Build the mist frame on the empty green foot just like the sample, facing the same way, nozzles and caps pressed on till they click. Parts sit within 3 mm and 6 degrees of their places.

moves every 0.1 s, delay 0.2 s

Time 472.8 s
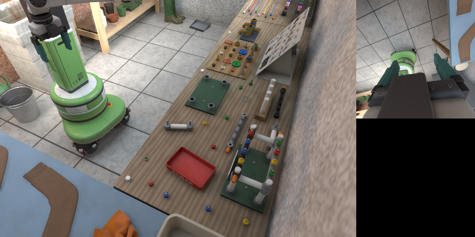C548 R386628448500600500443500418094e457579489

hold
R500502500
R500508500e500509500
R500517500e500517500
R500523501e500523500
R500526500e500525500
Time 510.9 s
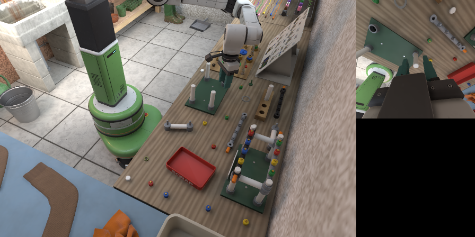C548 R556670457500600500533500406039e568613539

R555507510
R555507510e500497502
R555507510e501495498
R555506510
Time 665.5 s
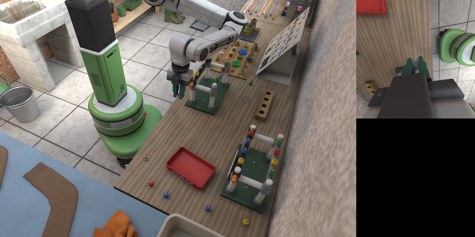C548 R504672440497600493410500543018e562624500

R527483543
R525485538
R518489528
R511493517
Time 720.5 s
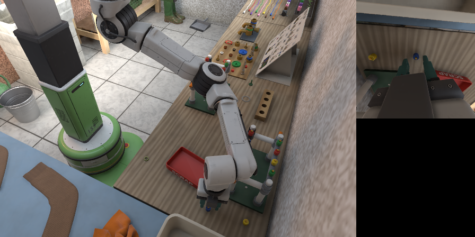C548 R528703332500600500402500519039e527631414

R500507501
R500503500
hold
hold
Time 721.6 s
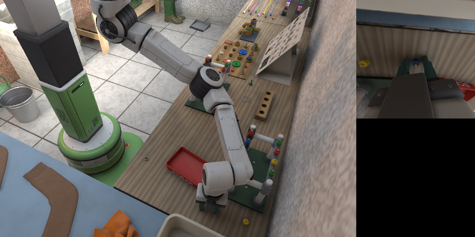C548 R528709332500600500402500519039e525635413

R500500500500500500461
hold
hold
hold
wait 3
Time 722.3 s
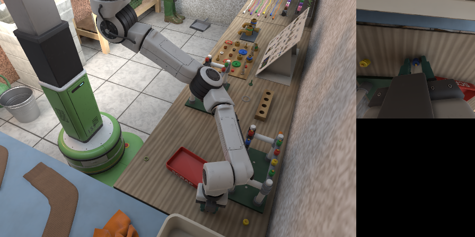C548 R528709332500600500402500519026e526635413

hold
R500496500
R500490500
R500479501e506489502
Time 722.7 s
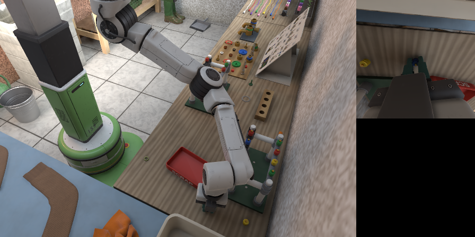C548 R528709332500600500402500519017e526635413

R499466502e510482504
R500456506e512479508
R500451512e514478514
R501451521500501501500e516478522
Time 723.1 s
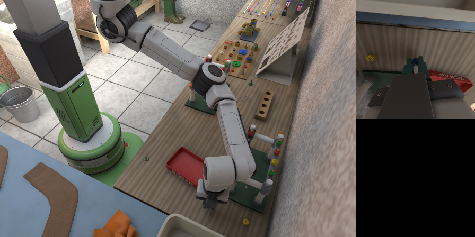C548 R528701332500600500402501519017e528630414

R501455531501502501500
R501462539501502500500
R501471546500502500500
R502480550500503501500
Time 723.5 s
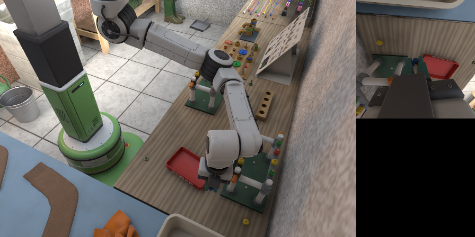C548 R529679343500600500402500520017e536620428

R502486553501503501500e507496550
R501491554e504497552
R501493555501502500500e500499554
R502493556500503501500e496500555
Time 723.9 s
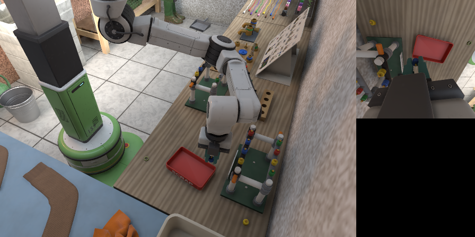C548 R529671361500600499403500524017e539619443

R502493555500503501500e493498555
R502493555500503500500
R502493555501503500500
R502493555
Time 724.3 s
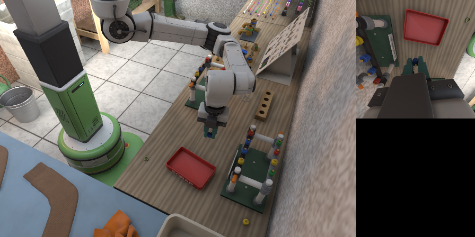C548 R530668385500600499404500527017e537618467

R502493554500502501500
R501492555500503500500e474493553
R501492555500503500500
R502493554501503500500
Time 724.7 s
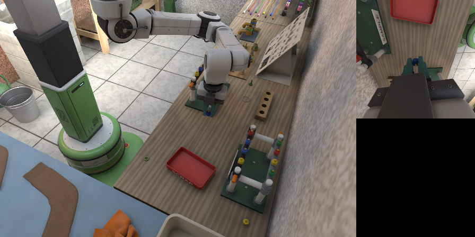C548 R531665408500600499405500530017e529618490

R502493554
R501493554500502500500
R502492555500503500500e456491542
R502492554500503500500e455490537
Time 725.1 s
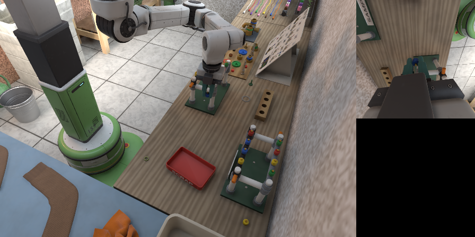C548 R531662432500600500406500534017e515615512

R502493554500502500500e454492532
R502493554500502500500e453493529
R502492555501503500500
R502492555501503500500
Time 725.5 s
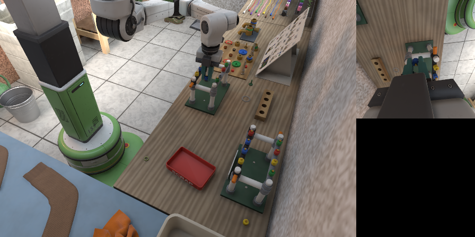C548 R532659455500600499407500538017e495612528

R502493554500502500500
R502497551500502500500
R502503545500502500500
R501508533501502500500e477500506
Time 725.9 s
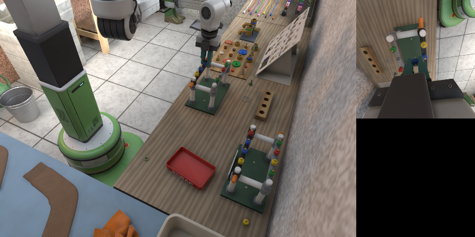C548 R532656478500600499409500541017e476609537

R500511517e489501502
R500510505
R500506500500500500500
hold
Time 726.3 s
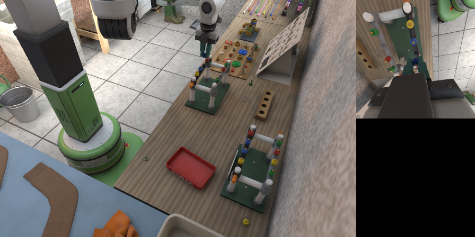C548 R533658493500600500410500544017e466610540

R500500500
hold
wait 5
R500503500
R499507500
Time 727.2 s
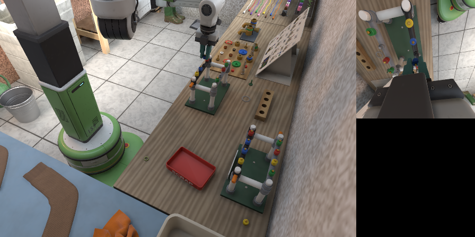C548 R533660493500600500410500544017e466611540

R499510500
R499511500
R499511500
R499510500
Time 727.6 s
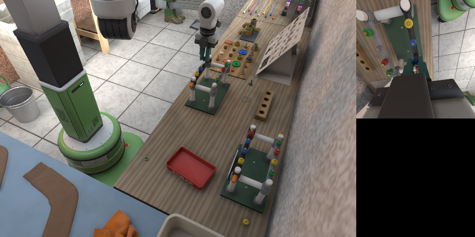C548 R533663493500600500410500544017e465612539

R500509500
R500508500
R500509500
R500510500
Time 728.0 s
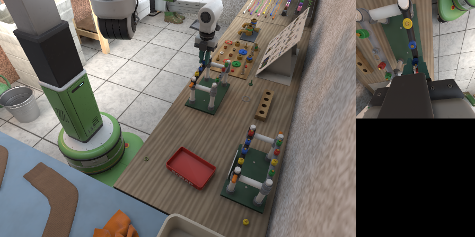C548 R533668493500600500410500544017e465615539

R500513500
R500515499
R500512499
R500511499
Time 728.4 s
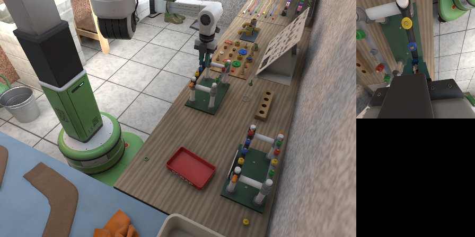C548 R533670493500600500410500544017e464617539

R500506499
R500501499
R500498499
R500496500
R500496500
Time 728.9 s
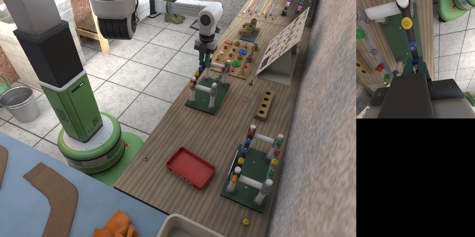C548 R533670493500600500410500544017e464617539

hold
hold
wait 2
R500501500
R500503500
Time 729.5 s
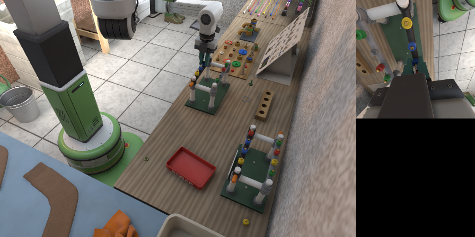C548 R533669493500600500410500544017e465617539

hold
R499501500
hold
hold
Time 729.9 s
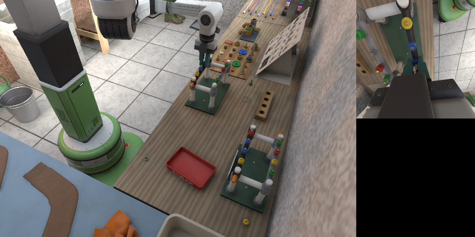C548 R533670493500600500410500544017e464617539

R500500500500500500522
hold
hold
hold
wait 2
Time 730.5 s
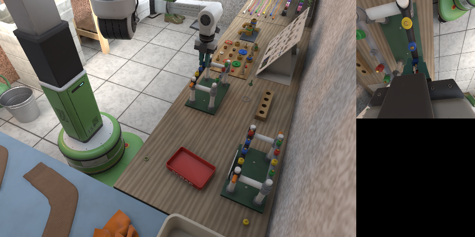C548 R533670493500600500410500544017e464617539

hold
hold
R500499499
R500494500
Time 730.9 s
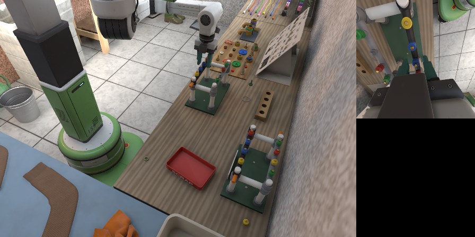C548 R533670493500600500410500544039e464617539

R500486499e503489502
R501477491500497500500
R502473480499493500500
R504481464498488499500
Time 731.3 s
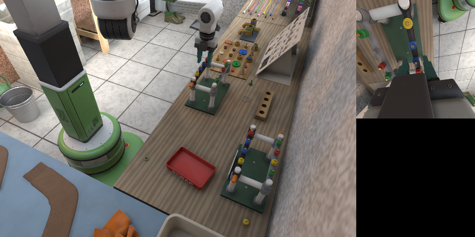C548 R533666492500600500410500543039e465615539

R506491451498484498500
R507497445497481498500
R507498444497481499500e543504483
R507498445497481499500
